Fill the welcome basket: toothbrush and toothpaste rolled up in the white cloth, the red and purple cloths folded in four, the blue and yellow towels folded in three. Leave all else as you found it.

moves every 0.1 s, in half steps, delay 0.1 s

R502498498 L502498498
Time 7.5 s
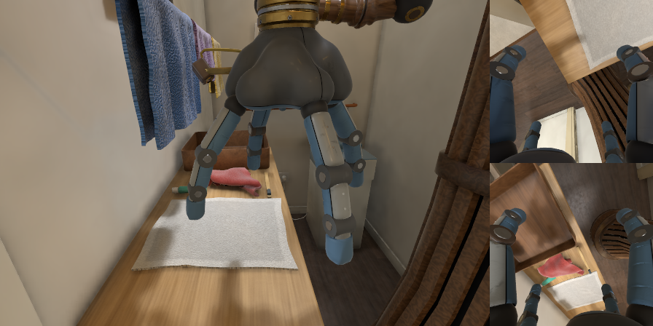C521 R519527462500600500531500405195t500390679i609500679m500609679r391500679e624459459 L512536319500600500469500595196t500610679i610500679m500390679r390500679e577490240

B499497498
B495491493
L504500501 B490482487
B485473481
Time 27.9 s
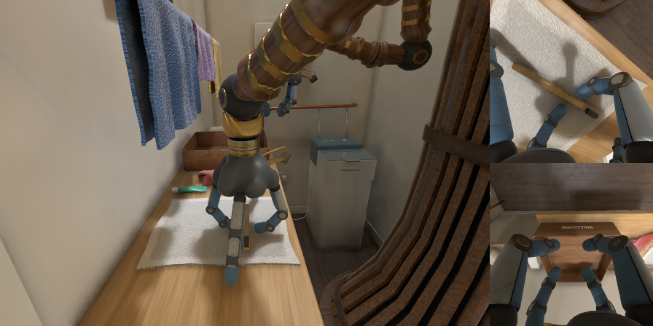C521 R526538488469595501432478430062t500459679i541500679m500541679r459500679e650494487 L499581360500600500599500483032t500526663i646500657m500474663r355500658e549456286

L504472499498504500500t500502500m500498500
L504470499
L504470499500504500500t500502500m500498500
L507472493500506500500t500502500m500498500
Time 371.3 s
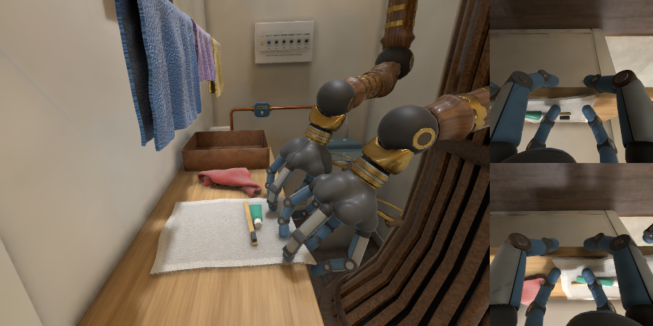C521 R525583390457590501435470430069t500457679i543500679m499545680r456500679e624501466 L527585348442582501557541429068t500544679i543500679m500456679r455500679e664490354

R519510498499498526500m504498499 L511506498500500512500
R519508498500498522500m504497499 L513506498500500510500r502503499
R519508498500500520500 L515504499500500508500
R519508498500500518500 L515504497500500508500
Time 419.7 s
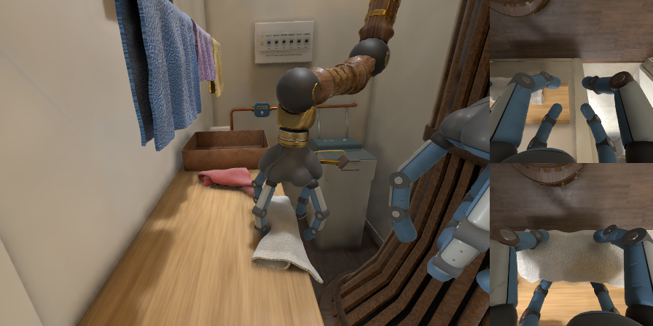C521 R521581369493600500428495430106t500437679i563500679m500563679r435500678e593497447 L556549304470595500567522429060t500540679i540500679m500461679r461500679e671487350

Rt500504500i496500500m500495500r505500500
R504500501t500505500i495500500m500495500r505500500
R504500501m500495500
R504500501498500502500t500505500i495500500m500495500r505500500
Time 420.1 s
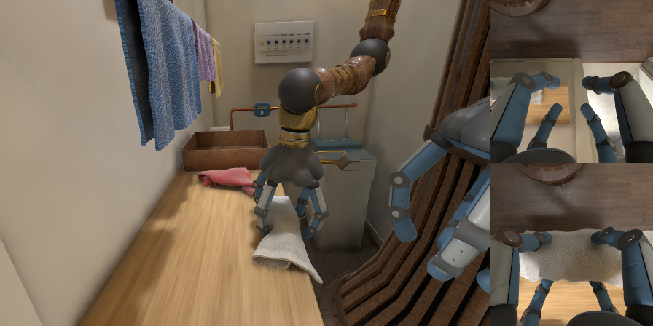C521 R521581369492600500429495430095t500443679i558500679m500558679r439500678e593497447 L556549304470595500567522429060t500540679i540500679m500461679r461500679e671487350

Rm500495500
R505500503t500505500i495500500m500495500r504500500
Rt500503500m500496500r505500500
R504500501500500500500t500504500i495500500m500495500r507500500
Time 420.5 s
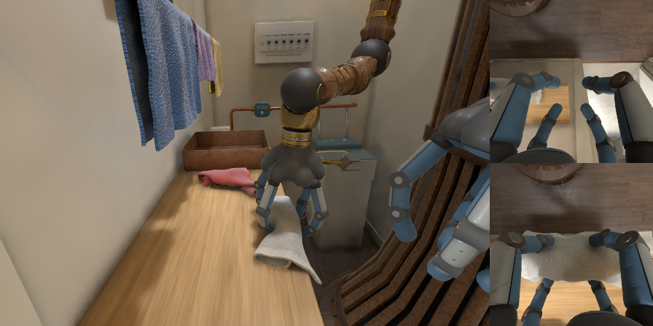C521 R522581369491600500429494430085t500449679i552500679m500553679r443501679e594497448 L556549304470595500566522428060t500540679i540500679m500461679r461500679e671487350

R504500501t500501500i499500500m500499500r501499500
R506500501t500505499i493500499m500493499r506499499
R505500503500500502500t500509497i487500496m500487496r512499497
R505500503t500511497i485500496m500484496r515500497
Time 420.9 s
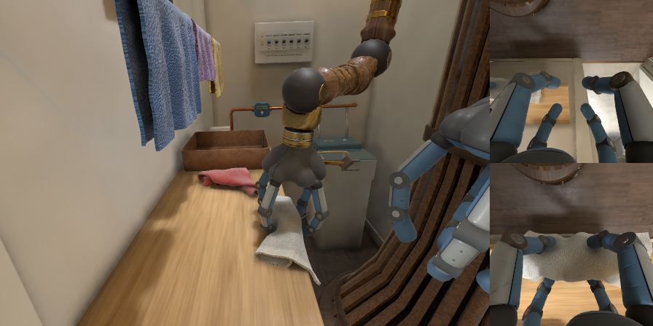C521 R523581369490600500429493430069t500456677i543500677m500545677r451500677e595497448 L556549304470595500567522429060t500540679i540500679m500461679r461500679e671487350

Rt500509497i488500496m500487496r513500497
R504498501500500502500t500507499i491500498m500490498r509500498
R504498501t500506499i492500498m501492498r507500498
R506498501i493501499m501493499r506500499
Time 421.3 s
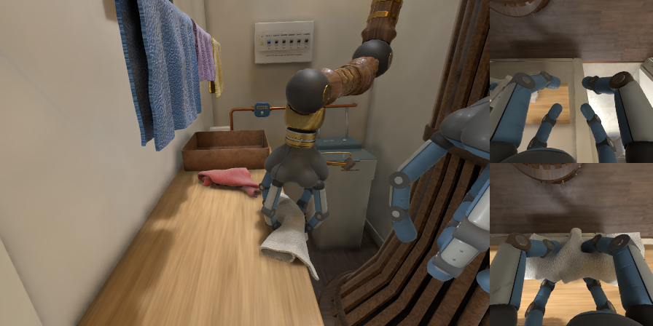C521 R523581369490599500429493430054t500462676i536499675m499536675r460500675e596498449 L556549304470595500567522429060t500540679i540500679m500461679r461500679e671487350

R506498501500500502500t500505499i493501498m501493498r506500499
Rt500505499i493501498r506500499
R504498503t500505499m500494498
R504498503t500505499i494501499m500493498r506499499
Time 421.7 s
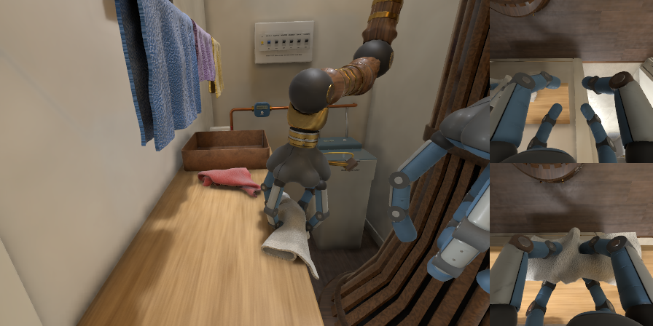C521 R524581369489599500429492430048t500466676i532499675m499533675r463501675e597498449 L556549304470595500566522428060t500540679i540500679m500461679r461500679e671487350

R504498503500500502500i494501499
Rt500504499i494501499m501493498r506499499
Rt500504499i494501498
Rt500505499i494501498m501494498r506500498
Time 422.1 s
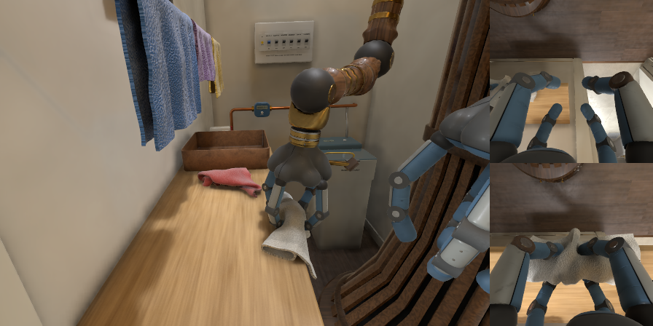C521 R524581369488599500429492430043t500468676i530499675m499531675r465500676e597498449 L556549304470595500566522428060t500540679i540500679m500461679r461500679e671487350

Rm501494498
Rr505500499
Rt500502500i496500500m501496500r503500500
Rt500500501i499501501m501499501r500499501
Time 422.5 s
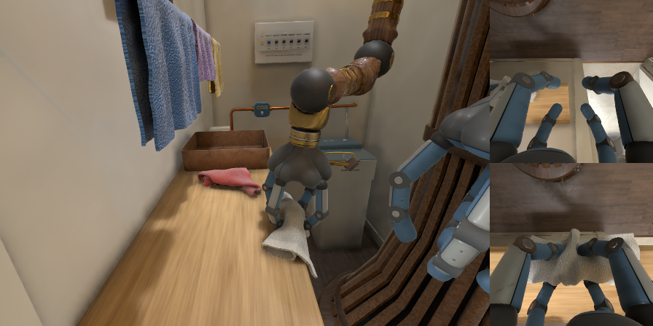C521 R524581369488599500429492430041t500470676i530499676m499530676r466501676e597498449 L556549304470595500567522429060t500540679i540500679m500461679r461500679e671487350

Rt500499501i500501501m501500501r499499501
Ri501501501m501501501r498499501
Rt500499501i502501501m501501501r498500501
Ri502501501m501502501r498500501
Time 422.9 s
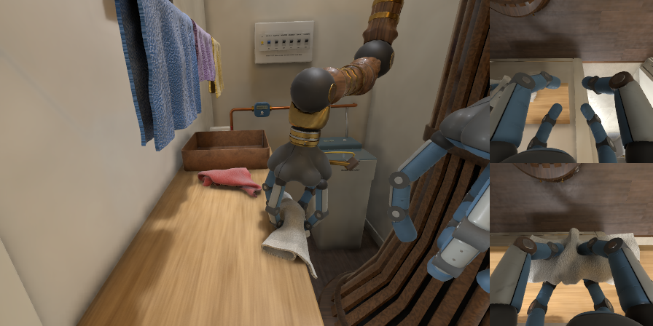C521 R524581369488599500429492430044t500468677i531499677m499532677r464500677e597498449 L556549304470595500566522428060t500540679i540500679m500461679r461500679e671487350

Rt500499501i502501501m501502501r498500501
hold
Ri501501501
Rm501501500r499500500
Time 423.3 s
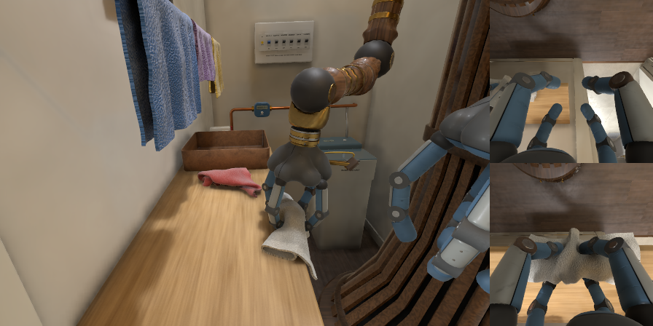C521 R524581369488599500429492430047t500467678i533499678m499533678r462500678e597498449 L556549304470595500566522428060t500540679i540500679m500461679r461500679e671487350

hold
hold
Ri500501500
hold
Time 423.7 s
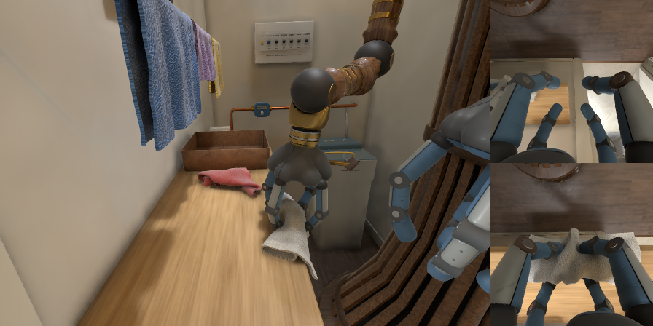C521 R524581369488599500429492430048t500467678i534499678m500534678r461501678e597498449 L556549304470595500566522428060t500540679i540500679m500461679r461500679e671487350

Rt500502500i498501500m500498500r502499500
Rt500505498i493501497m500494498r506499498
Rt500508497i488501495m501489496r511499496
Rt500509496i487500495m501487495r513500495
hold
